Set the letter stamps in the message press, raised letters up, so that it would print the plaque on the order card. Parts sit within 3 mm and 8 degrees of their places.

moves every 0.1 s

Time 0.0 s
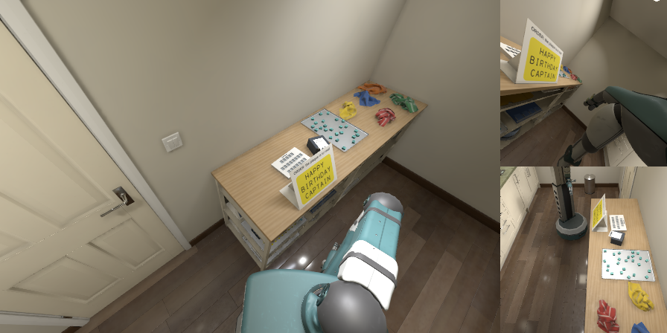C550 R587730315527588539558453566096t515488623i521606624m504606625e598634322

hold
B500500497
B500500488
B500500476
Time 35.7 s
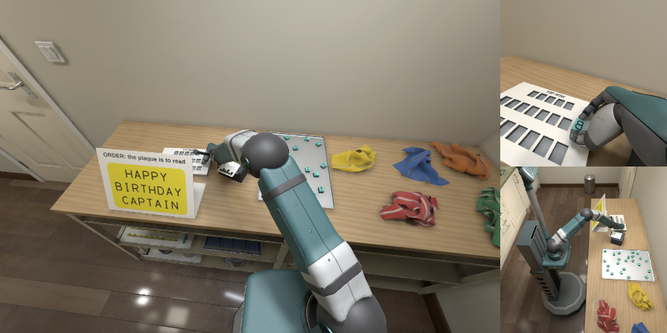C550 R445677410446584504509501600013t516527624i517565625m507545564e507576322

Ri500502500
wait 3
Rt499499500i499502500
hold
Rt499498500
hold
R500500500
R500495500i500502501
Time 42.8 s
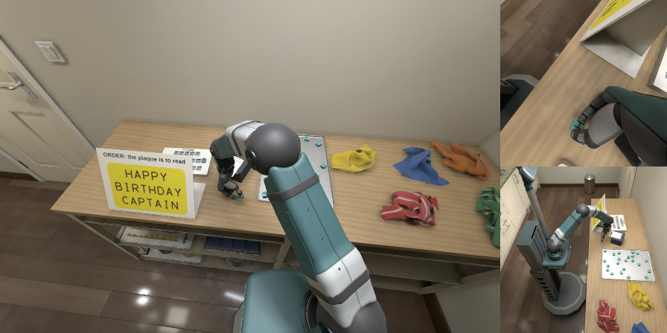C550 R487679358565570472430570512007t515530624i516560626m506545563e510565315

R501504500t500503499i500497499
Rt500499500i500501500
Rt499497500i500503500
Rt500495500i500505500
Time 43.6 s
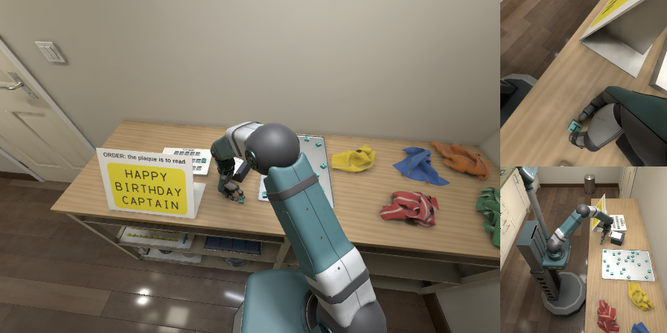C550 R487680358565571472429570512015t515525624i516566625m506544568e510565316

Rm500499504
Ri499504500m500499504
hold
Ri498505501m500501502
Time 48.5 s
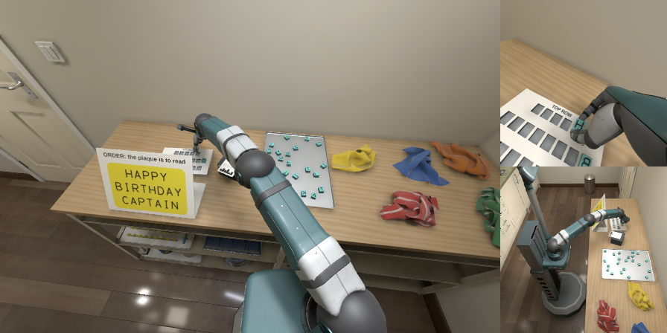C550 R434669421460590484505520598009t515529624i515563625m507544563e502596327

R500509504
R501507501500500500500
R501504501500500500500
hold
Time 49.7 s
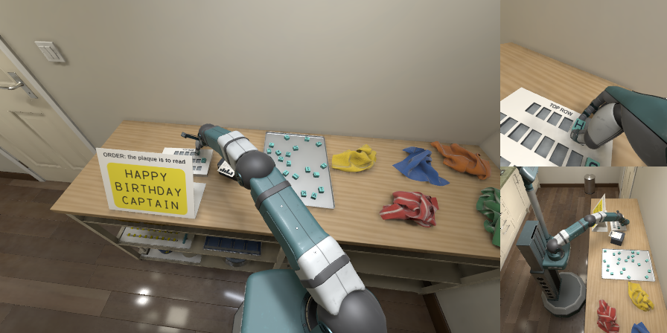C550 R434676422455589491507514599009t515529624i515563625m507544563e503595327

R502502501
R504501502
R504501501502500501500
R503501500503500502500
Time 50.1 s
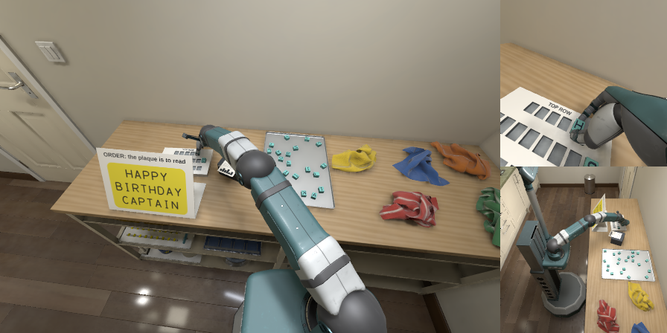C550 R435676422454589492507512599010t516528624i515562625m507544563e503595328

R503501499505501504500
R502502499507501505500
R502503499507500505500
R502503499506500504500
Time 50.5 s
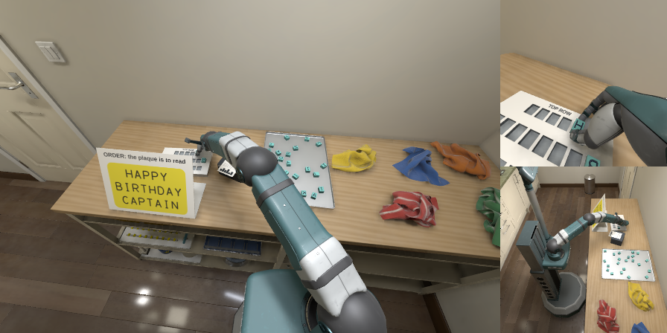C550 R435677422449586500507504600010t516528624i516562625m507544563e503591327

R501502499505500503500
R500502499503500502500t501508498i501494498m500501500
Rt500503499i500498499
Rt500499500i500501500m500499500
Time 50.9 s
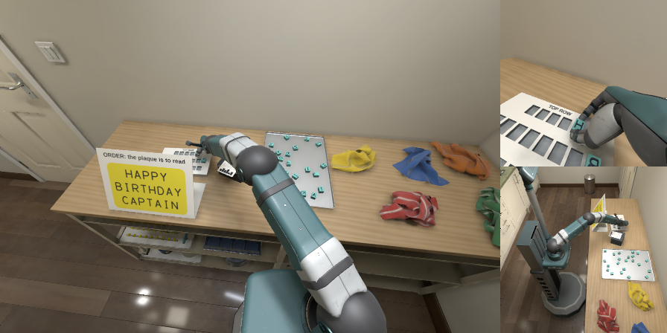C550 R435677422447585503507500600011t516528624i515563625m507545563e503589326

Rt500496500i500503500m500499500
Rt500495500i500503500
hold
Ri500502500
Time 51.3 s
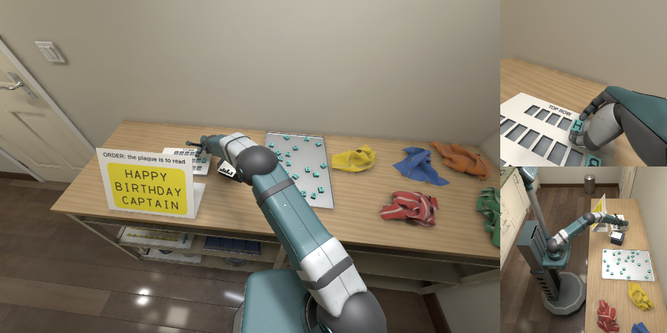C550 R435677422447585504507500600015t517524624i516566625m507544563e503590326

Ri500502500
Rt499498500i500502500
Ri500502501
R500500500t498498501i500502501
Rt498498501
R500501500
hold
Ri500499499
R500500500
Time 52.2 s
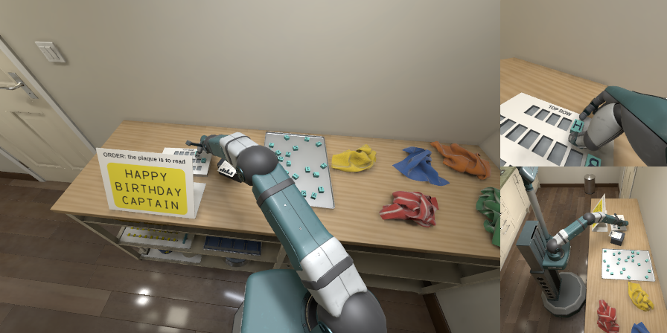C550 R435677422447585503507500600017t516523625i516567625m507544563e503589326

R500496500i500499500
R501490500
R503483501t499500500i500501501m500500503
R508480502501499498500t500501500m500500506
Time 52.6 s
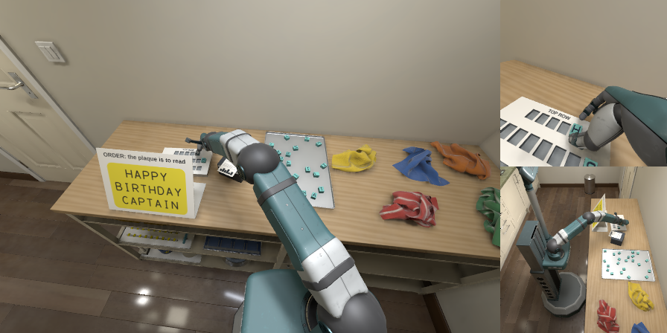C550 R436672422447585504507500600018t515522625i516568626m507543564e504587326

R523483507502498495500t500502500i499502500m500499507
R541488512503497491500m499500506
R559491517504495487500m499500503
R569492519504494484500m500500502
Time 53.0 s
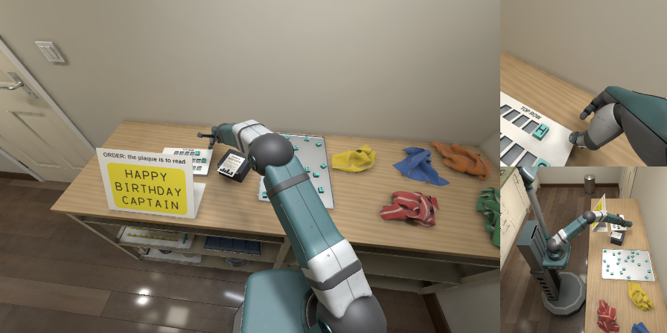C550 R455668428460591506501494600017t515524625i515569625m506543571e511580326

R575493519503494482500m500500502
R576494518503493482500m500500502
R576495517502493483500m500500502
R578497515501493483500m500501502
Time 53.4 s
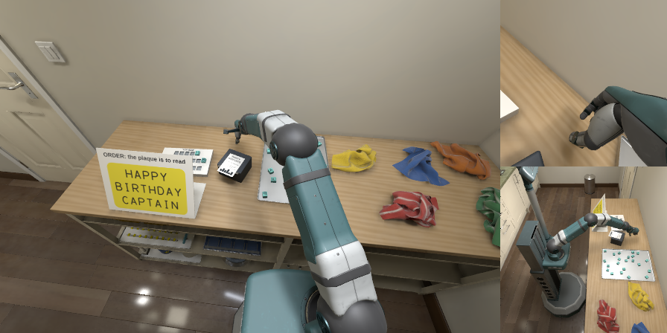C550 R487666435483598507490491599017t515524625i515570625m506543573e523575328

R578497513501493483500
R579498512500493483500
R578500510499493483500
R578502509499492484500
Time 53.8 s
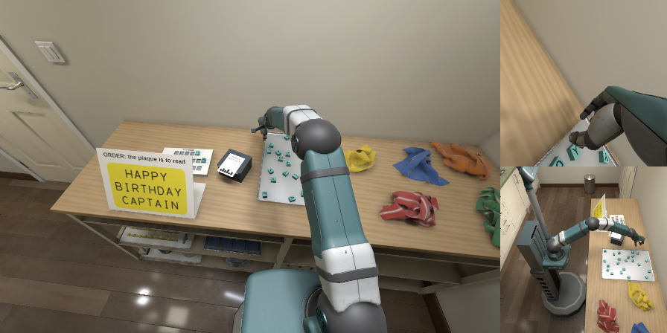C550 R519665439506600506478495597017t515524625i515570625m506543574e535574330

R579503506498492484500
R579504505497492484500
R579505504497492485500
R580506502496492485500
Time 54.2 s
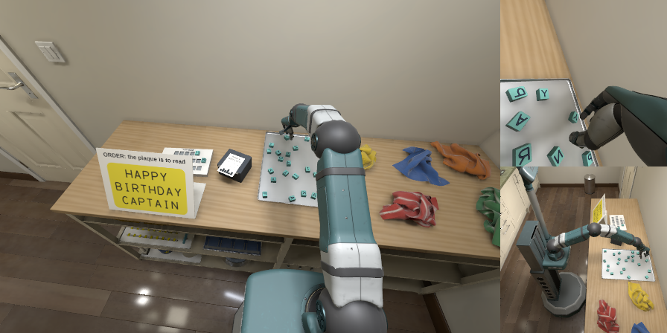C550 R552667441527596505467505594017t515524625i515570625m506543574e547576333

R580507499496491485500
R578508498495491486500
R568509498495493488500
R555508498496494491500
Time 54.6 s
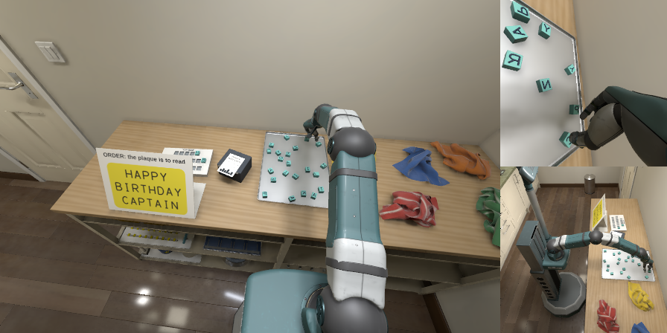C550 R582670441544590502458518589017t515524625i515570625m506543574e558583334

R535509497498496494500
R516510498
R505509499
R502507500
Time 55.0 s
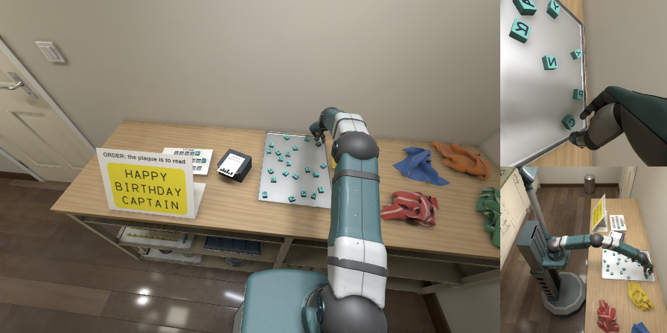C550 R588674440547588502457521588017t515524625i515570625m506543574e562586335

R501504500
hold
hold
R499503500500498499500
R499507501501497498500
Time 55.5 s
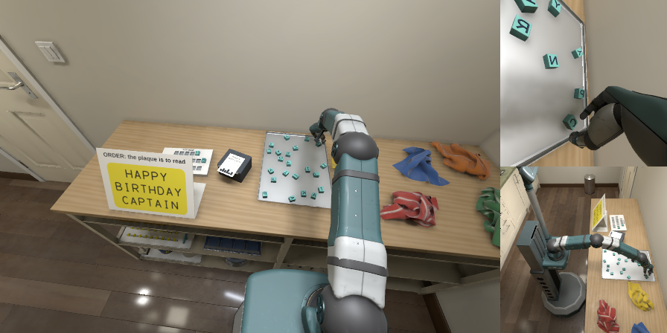C550 R589675440548588503456521587017t515524625i515570625m506543574e562587336

R500510501
R500511500t500506500i500495500
R500509500
R500507500t500506500i500494500
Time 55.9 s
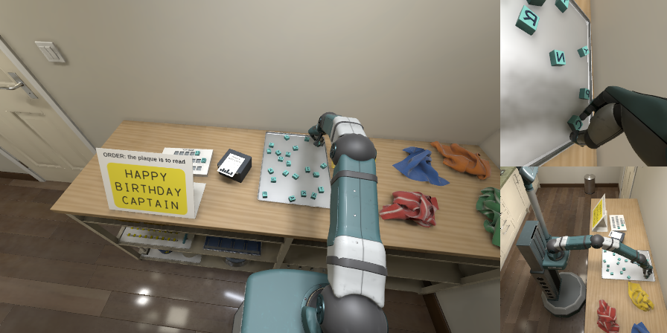C550 R588679441549587504455521587012t515528625i515566626m506544574e562589336

R499503501t500505500i500494500
R499501501t500504499i500496499
Rt501508498i501493498m500500498
Rt501511496i502490496m500500497
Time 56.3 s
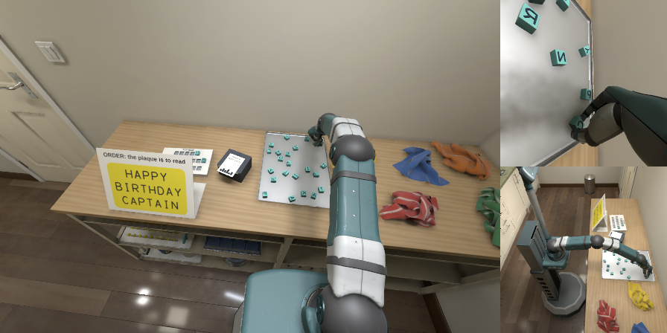C550 R588680441549587504455521587007t515531625i515563625m506544574e562590337

R500495500m500500497
R500489500t501511497i502490497m500500497
R499481499m500500497
R496477497499502502500m500500497
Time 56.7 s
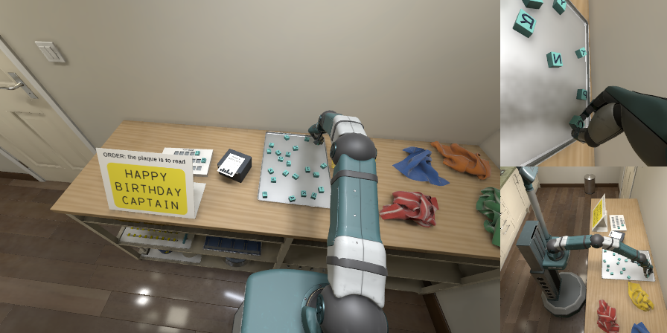C550 R588676441549587504455521587006t515532624i516563625m507544570e562587336

R486483489496509508500
R475492479493518514500i501489497m500500497
R462498467490527520500
R452500459487535522500
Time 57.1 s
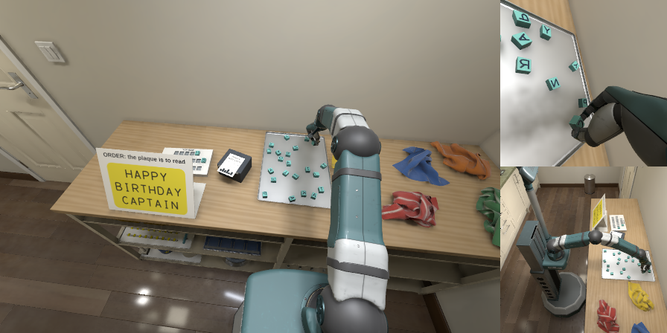C550 R578672432531594487472522594006t515533624i516563625m507544567e559579333

R447501455485539522500m500500497
R446502454484541519500
R445503452482541516500
R444503451482541512500m500501498
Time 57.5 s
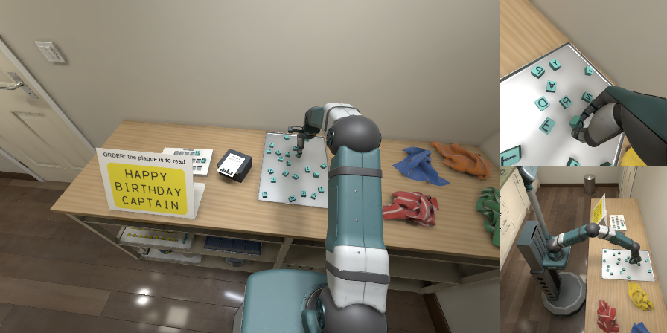C550 R554672412489591461518541590006t515532624i515563625m507544564e552569329

R444503451481540508500
R444503450481540504500
R443503450480539500500
R442503449481537496500
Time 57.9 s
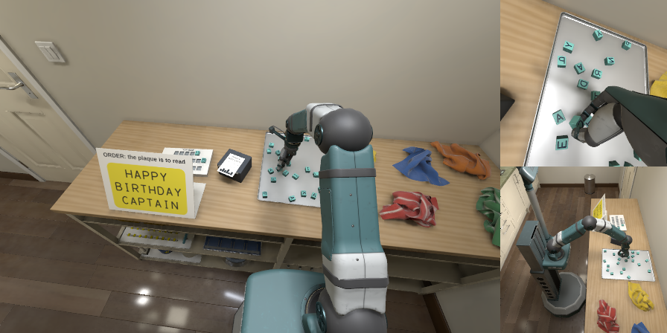C550 R530673391458578455557562554006t515532624i515563625m507545562e542563324

R441502448482535492500
R442502449483533488500
R442501450484531484500
R444502452486527481500
